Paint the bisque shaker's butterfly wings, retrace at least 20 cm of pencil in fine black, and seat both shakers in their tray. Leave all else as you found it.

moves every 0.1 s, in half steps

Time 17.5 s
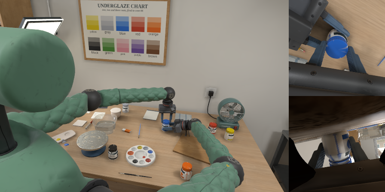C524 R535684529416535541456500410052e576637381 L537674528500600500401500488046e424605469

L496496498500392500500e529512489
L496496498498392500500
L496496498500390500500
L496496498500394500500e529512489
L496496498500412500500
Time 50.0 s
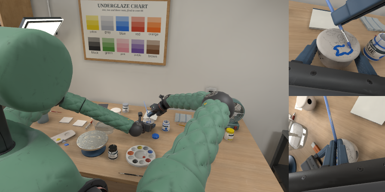C524 R506667537439571536577541549004e564578402 L508680533541534585590500456077e373603476

R492496506
R490496504
R492496500
R496496498
R498494496
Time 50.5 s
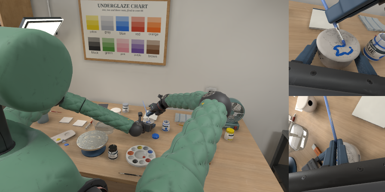C524 R504667539439571536577541549004e562578403 L508680533541534585590500456077e373603476

R500492496
hold
hold
R500496498
hold
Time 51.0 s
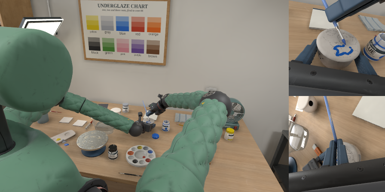C524 R504666539439571536577541549004e562578403 L508680533541534585590500456077e373603476

hold
R498494494
R494494492
R496498494
hold
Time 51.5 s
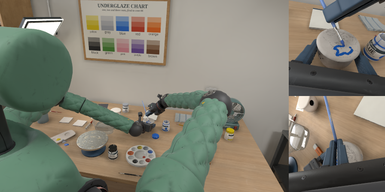C524 R503666538439571536577541549004e562577403 L508680533541534585590500456077e373603476

R500502498
hold
R496500496
R492498496
R490498499
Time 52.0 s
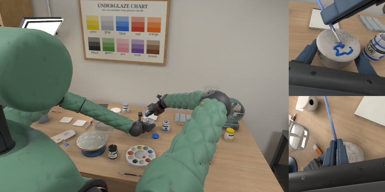C524 R502667538439571536577541549004e562578403 L508680533541534585590500456077e373603476

R490498503
R490496501
R492496498
R498496494
R504496492
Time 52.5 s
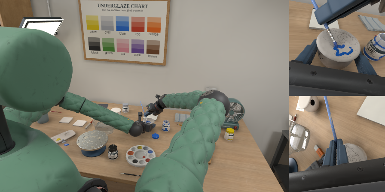C524 R500667538439571536577541549004e561578404 L508680533541534585590500456077e373603476

R503496490
R501498490
R499498490
R497498490
R498498492
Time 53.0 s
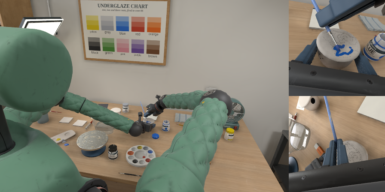C524 R500667536439571536577541549004e562577403 L508680533541534585590500456077e373603476

R502498494
R508498496
R512496495
R508494498
R502490498
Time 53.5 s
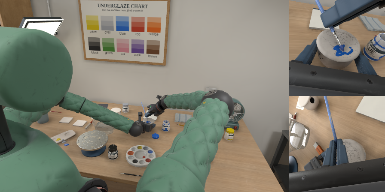C524 R502667536439571536577541549004e563577402 L508680533541534585590500456077e373603476

R500480498
R502470500
R504458502
R504452502
R504466502
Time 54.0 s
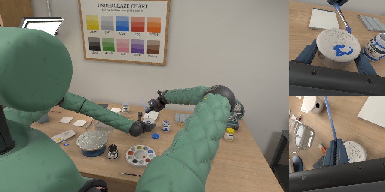C524 R502658537440571536577541549004e563572401 L508680533541534585590500456077e373603476

R500488498
hold
hold
R514494495508496498500
R532494490520488497500
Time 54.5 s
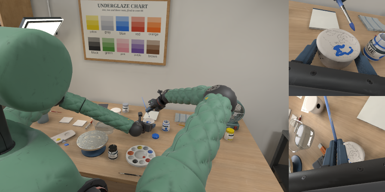C524 R504658537439570538576538553004e564571401 L508680533541534585590500456077e373603476

R563492483542472498500
R589490477562460501500
R603486473567460513500
R601488471563462523500
R587502474551470527500
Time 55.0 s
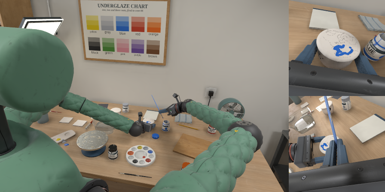C524 R527656531420541544551506586004e585599385 L508680532541534585590500456077e373603476

R561520479535480524500
R531540486519488517500
R510554494
R498548498
R498532498
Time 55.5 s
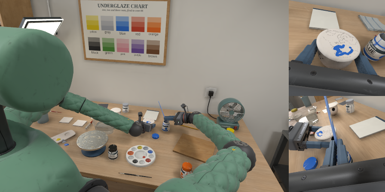C524 R534667529413527542544500590004e583619382 L508680532541534585590500456077e373603476

R500516498
hold
R498492498
R498484498
R500468498
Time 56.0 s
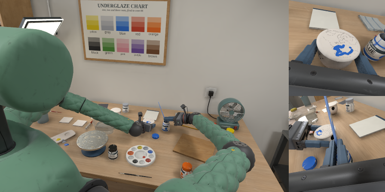C524 R534667529414527542544500590004e583620382 L508680532541534585590500456077e373603476

R500450498
R494440500496502496500e495462516
R482436505492506490500
R457458514475516481500
R429488522457528472500
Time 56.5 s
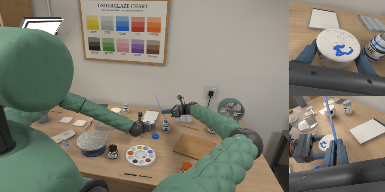C524 R527655532421541545552508585004e586605383 L508680532541534585590500457077e373603476

R411504526441536475500
R409510527433540483500
R421514522437538491500
R441516517452532498500
R464522508468522504500
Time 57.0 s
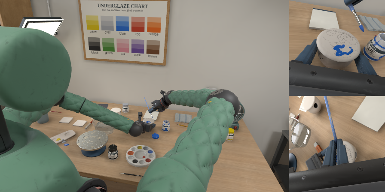C524 R507660538440570537577538552004e567575399 L508680532541534585590500456077e373603476

R486526501
R500522496496502502500
R502516496
R500508496
R498504496
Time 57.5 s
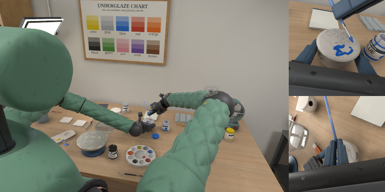C524 R506665538439571536577541549004e564577402 L508680532541534585590500456077e373603476

R498500498
R500498498
hold
hold
R500498496
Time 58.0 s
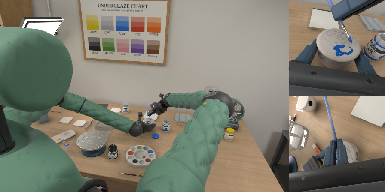C524 R506665538439571536577541549004e564578402 L508680532541534585590500456077e373603476

R498500496
R496504494
R496504496
R500504496
R500502498
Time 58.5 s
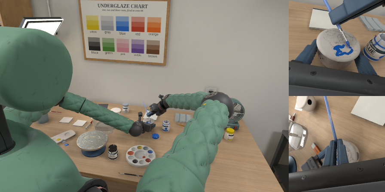C524 R506667538439571536577541549004e564578402 L508680532541534585590500456077e373603476

R500500498
R496498500
R492498504
R490500504
R492498500
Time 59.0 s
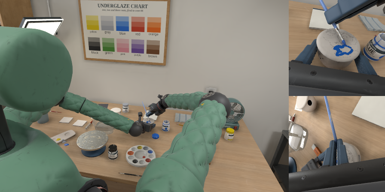C524 R504668539439571536577541549004e562579403 L508680532541534585590500456077e373603476

R498496496
R500492496
R498492492
R491492486
R487494485
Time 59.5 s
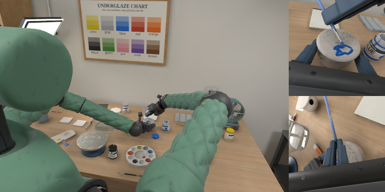C524 R502667537439571536577541549004e563578403 L508680532541534585590500456077e373603476

R489494487
R494498490
R498500496
R500502498
hold
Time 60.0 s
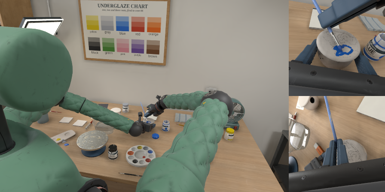C524 R501668536439571536577541549004e563577402 L508680532541534585590500456077e373603476

R504498498
R508498498
R512498493
R510498492
R508498494
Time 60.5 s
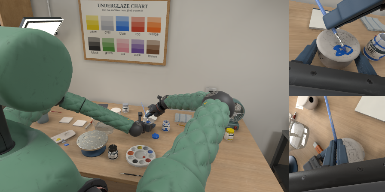C524 R503668536439571536577541549004e564577402 L508680532541534585590500456077e373603476

R508498496
R510498499
R512498501
R510498503
hold
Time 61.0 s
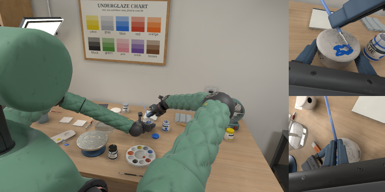C524 R505668536439571536577541549004e564578401 L508680532541534585590500456077e373603476

R498498504
R496498506
R494498506
R494496504
R494496498
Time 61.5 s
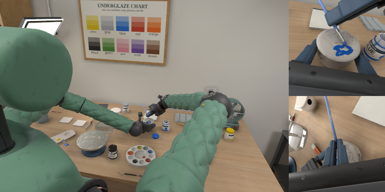C524 R504668538439571536577541549004e563579403 L508680532541534585590500456077e373603476

R494496494
R492498494
R490498495
R490498497
R492496498
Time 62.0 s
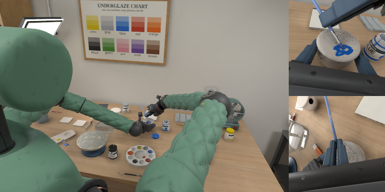C524 R501668538439571536577541549004e562579403 L508680532541534585590500456077e373603476

R494496498
R498496494
hold
R506496496
R508496496
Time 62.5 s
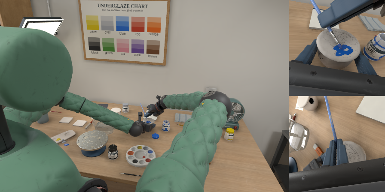C524 R501668537439571536577541549004e562578403 L508680532541534585590500456077e373603476

R510496496
R510496494
R508498494
R506498496
R506498498
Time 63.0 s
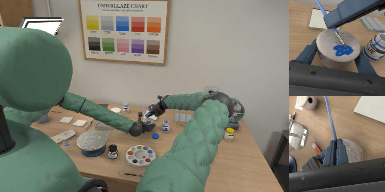C524 R503668537439571536577541549004e564578402 L508680532541534585590500456077e373603476

R504498502
R500496502
R498494500
R500492500
hold
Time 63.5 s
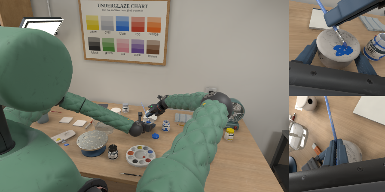C524 R503668538439571536577541549004e563579402 L508680532541534585590500456077e373603476

hold
hold
R488494499
R476494501
R472494503
